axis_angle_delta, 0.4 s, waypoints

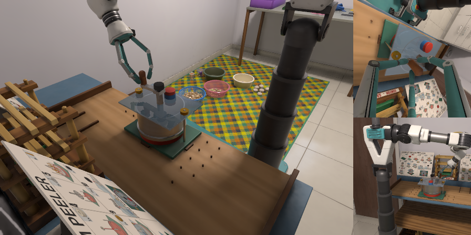R 421 -374 212, 4 60 -80, 13 79 60, 30, tips 0 -19 198, 20 10 199, -21 11 199. Base. Camera 866 172 567, -60 -53 -60, -65 76 -2

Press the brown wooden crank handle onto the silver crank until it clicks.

position: 0.0 0.4 1.8; rotation: -1.00 0.08 0.01 25.8; gripper: 3.1; thumb: 0.0 -0.2 0.1; index: -0.3 -0.1 -0.1; middle: 0.4 -0.1 -0.1
base: 0.0 0.0 0.0
